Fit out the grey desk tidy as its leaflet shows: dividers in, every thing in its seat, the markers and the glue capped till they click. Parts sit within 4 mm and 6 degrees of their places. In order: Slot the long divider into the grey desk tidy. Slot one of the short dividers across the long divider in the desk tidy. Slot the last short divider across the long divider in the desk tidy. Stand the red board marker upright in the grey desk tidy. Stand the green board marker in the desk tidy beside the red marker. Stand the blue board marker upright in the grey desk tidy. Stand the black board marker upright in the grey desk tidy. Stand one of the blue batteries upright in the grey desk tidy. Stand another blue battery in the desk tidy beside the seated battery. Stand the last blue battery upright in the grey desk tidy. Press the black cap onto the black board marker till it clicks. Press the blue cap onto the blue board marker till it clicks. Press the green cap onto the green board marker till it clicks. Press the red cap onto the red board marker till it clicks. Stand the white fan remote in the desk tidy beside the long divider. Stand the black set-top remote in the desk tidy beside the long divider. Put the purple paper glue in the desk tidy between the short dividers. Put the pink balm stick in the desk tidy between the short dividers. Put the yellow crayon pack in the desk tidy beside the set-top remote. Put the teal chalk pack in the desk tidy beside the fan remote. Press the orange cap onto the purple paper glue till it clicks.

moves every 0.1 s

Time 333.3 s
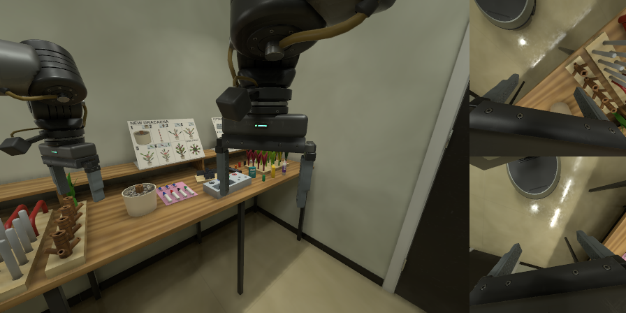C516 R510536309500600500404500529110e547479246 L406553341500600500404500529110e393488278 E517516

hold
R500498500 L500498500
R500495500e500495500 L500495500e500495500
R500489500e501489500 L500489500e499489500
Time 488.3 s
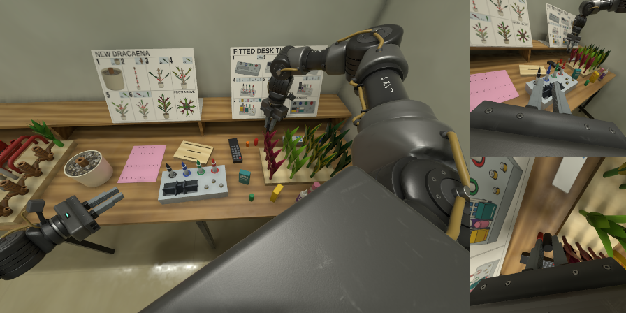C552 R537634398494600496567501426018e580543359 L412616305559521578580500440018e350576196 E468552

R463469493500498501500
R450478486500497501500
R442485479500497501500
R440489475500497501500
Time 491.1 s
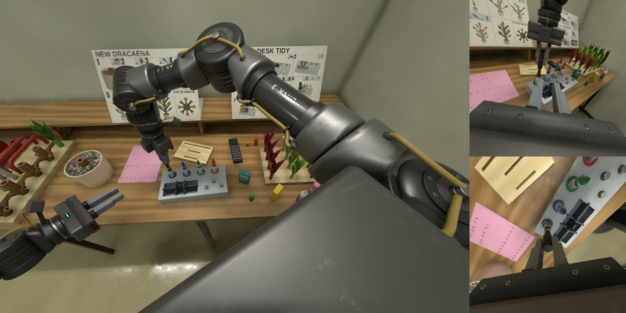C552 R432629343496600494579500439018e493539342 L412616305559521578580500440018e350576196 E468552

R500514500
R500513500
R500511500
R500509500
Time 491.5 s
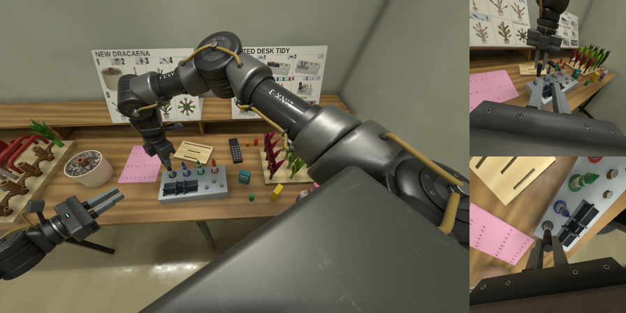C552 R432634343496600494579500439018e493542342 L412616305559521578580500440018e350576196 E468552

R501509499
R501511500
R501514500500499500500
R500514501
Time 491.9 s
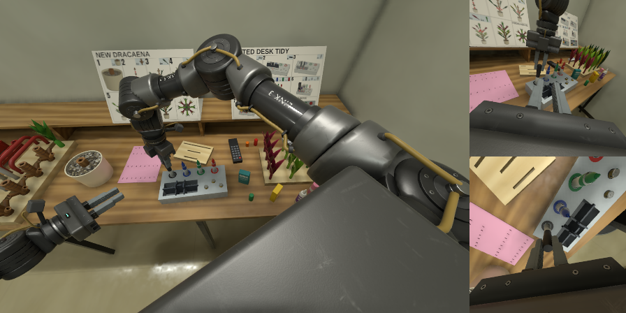C552 R432634343495600495580500440018e492543343 L412616305559521578580500440018e350576197 E468552

hold
hold
R500507501
R501501501
R500500501
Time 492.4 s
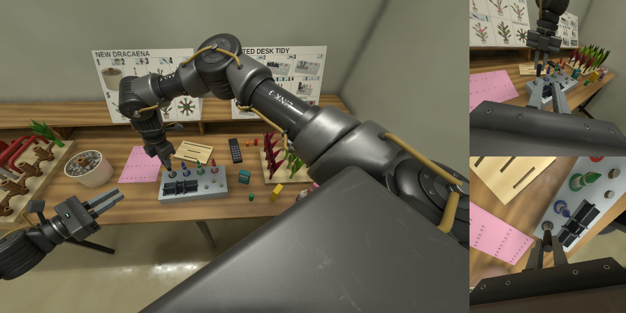C552 R432634343496600494580500440018e493543343 L412616305559521578580500440018e350576196 E468552

R501500500500500500511
hold
hold
hold
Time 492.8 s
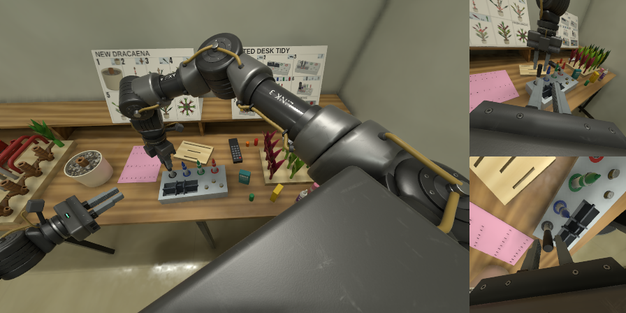C552 R432634343495600494580500440029e493543343 L412616305559521578580500440018e350576196 E468552

R500497501
R500485500
R501473501
R509471505
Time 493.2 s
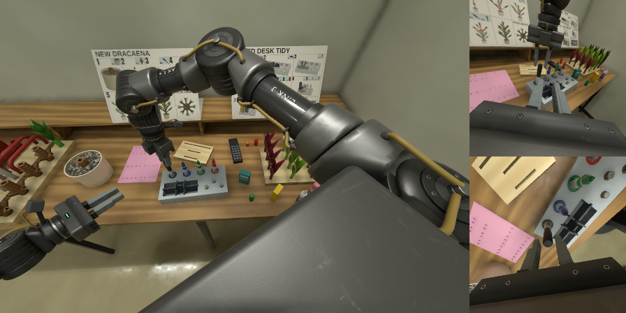C552 R433629343495600494580500440029e494539343 L412616305559521578580500440018e350576196 E468552

R520476512500499501500
R536485522500497501500e537483521
R549493530500496501500e547486525
R556499533501495501500
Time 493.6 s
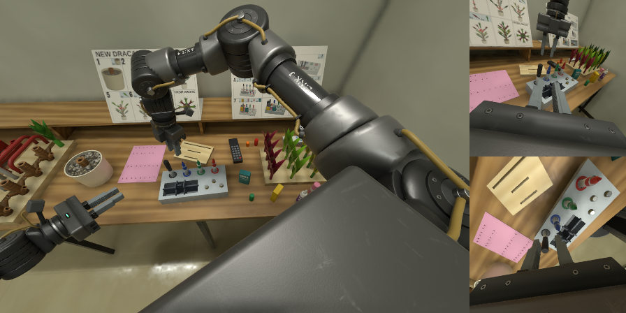C552 R445622351495600495582501443029e507533350 L413616305559521578580500440018e350576196 E468552

R558502533501495501500
R560504533501495501500
R559505534501495501503
R559505533501496501500
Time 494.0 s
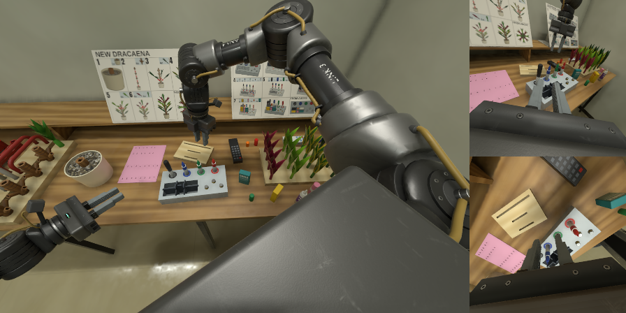C552 R469623364493600496586504448029e531532359 L412617305559521578580500440018e350576196 E468552

R559505533501496500500e554499508
R560505533502496500500e551497504
R559504532502495500500
R561504532502496500500
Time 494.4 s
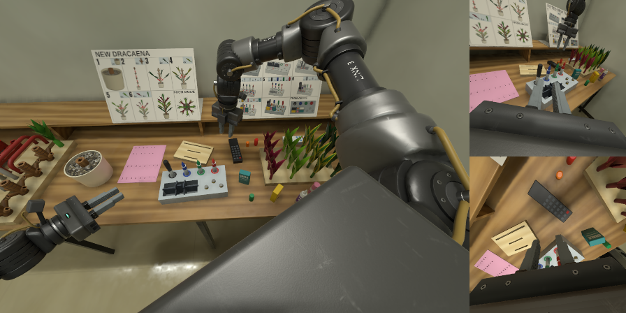C552 R492625378492600497589506454032e552532362 L412616305559521578580500440018e350576196 E468552

R561505531502496500500
R561505530502496500500
R562505528502496500503
R563505525502496500500
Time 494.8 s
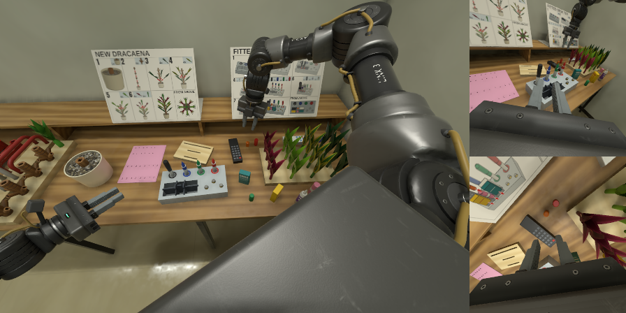C552 R517627390492600499591507459032e571534360 L412616305559521578580500440018e350576196 E468552

R563505523502496499500e541512491
R565506521501496499500e539515490
R566507518501497499500
R566507515501497499500
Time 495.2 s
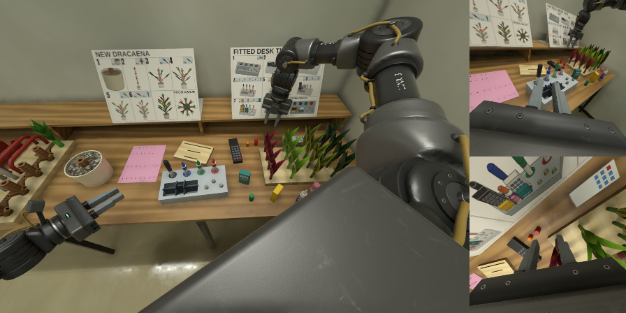C552 R540629398492600500593507464035e587539356 L412616305559521578580500440018e350576196 E468552

R567507513502497498500
R567508511501496498500
R567510510501496498500
R567512509500496498500
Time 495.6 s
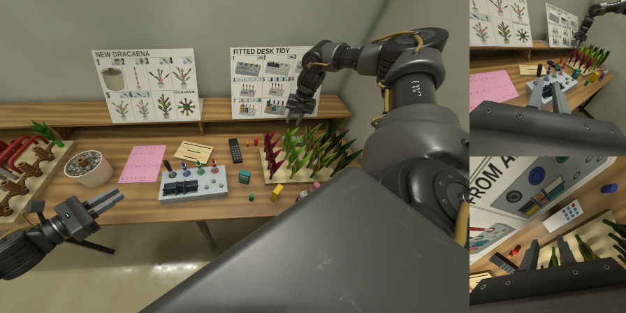C552 R570633404494600501595506469035e598542351 L412617305559521578580500440018e350576196 E468552

R566514508500496498500e516516492
R566517507500496497500e510518495
R565521506500495497500e505519499
R557526502500495497500e501520500
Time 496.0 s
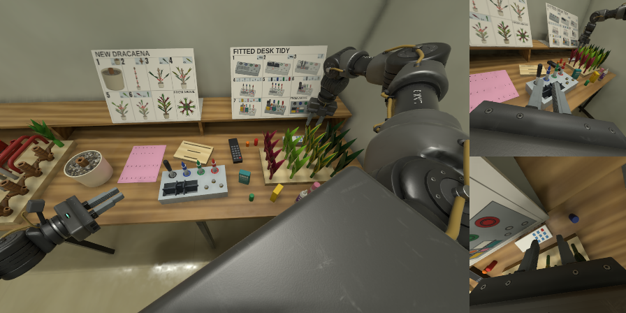C552 R596640407497600501597503475035e603548349 L412616305559521578580500440018e350576196 E468552

R548530497500496497500e502522501
R532529493500497498500e503519496
R518523492e506515497
R506513494
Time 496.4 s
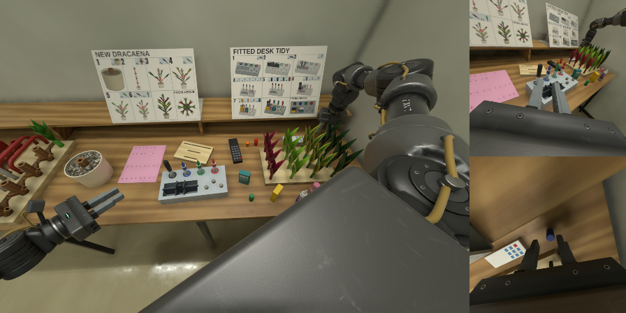C552 R610650405499600500598501479035e603556348 L412617305559521578580500440018e350576196 E468552

hold
hold
hold
hold
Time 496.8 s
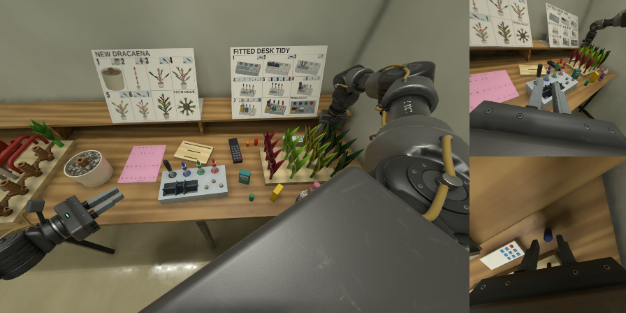C552 R611652404500600500598500479035e605557347 L412616305559521578580500440018e350576196 E468552

hold
R500509500
R500518500
R500522500
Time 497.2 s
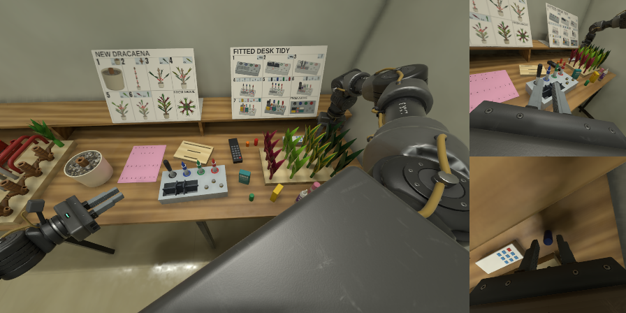C552 R611656404500600500598500479035e603559348 L412616305559521578580500440018e350576196 E468552

R501520501500500500465
R501512501
R500504500
hold
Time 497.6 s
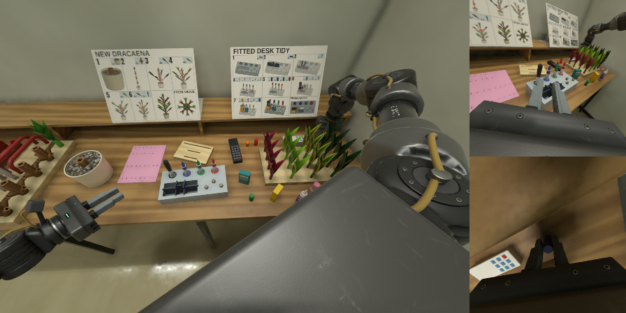C552 R611661404500600500598500479019e601562349 L412616305559521578580500440018e350576196 E468552

hold
hold
R500499500
R500493500
R499484500
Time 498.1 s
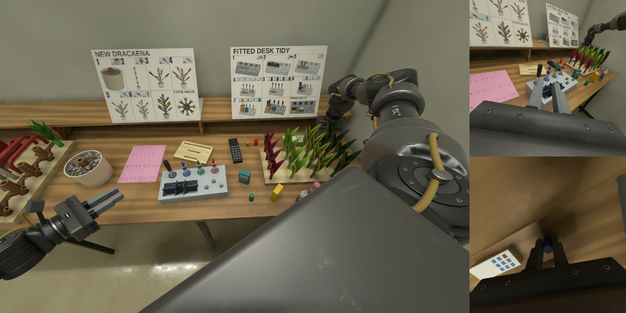C552 R611660404500600500598500479019e602561349 L412616305559521578580500440018e350576196 E468552

R491471504
R480462508500501501500
R463459507501502502500
R449462503501502503500
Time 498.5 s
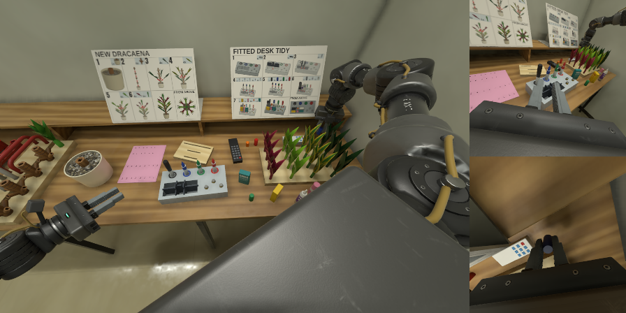C552 R604646407498600501597502478019e603554348 L412616305559521578580500440018e350576196 E468552

R441468498502501503500
R437473496501500503500
R435479493501499502500
R434484492500499502500e486490509 L500500500
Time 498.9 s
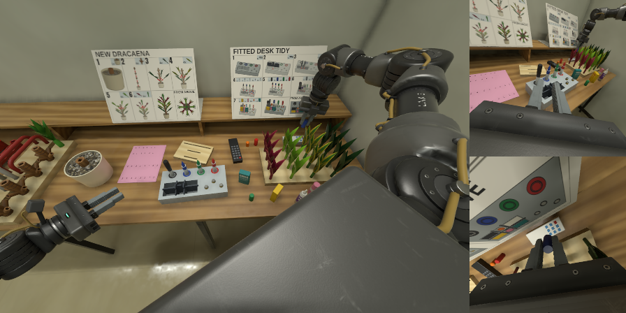C552 R579635405495600504597505477019e603549348 L412616305559521578580500440018e350576196 E468552

R433488490500499502500
R433489488500498501500e477489513
R434491486500498501500e472488514
R434491484499498501500
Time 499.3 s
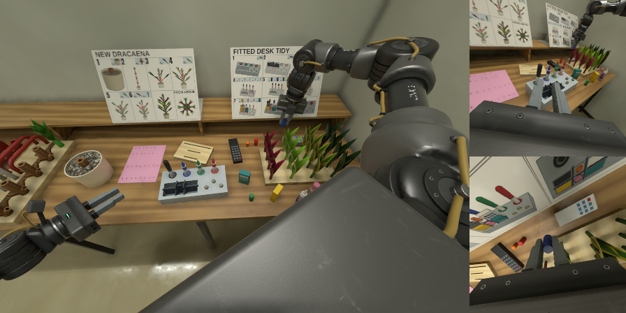C552 R556631401494600504598507479019e594545353 L413617305559521578580500440018e350576196 E468552

R435492481499498501500
R436493479499498500500e463489514
R437493476499498500500e460486513
R437492475e457489512
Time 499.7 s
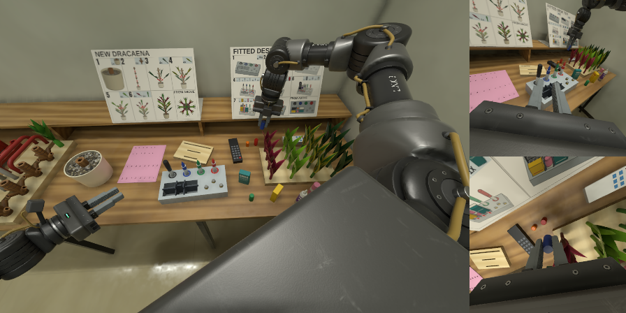C552 R527628392494600503598507482019e580540359 L412616305559521578580500440018e350576196 E468552

R438493472499499500500e457493510
R439493470499498500500e453486507
R441493468499498500500e451486505
R442493467499498499500e448489503
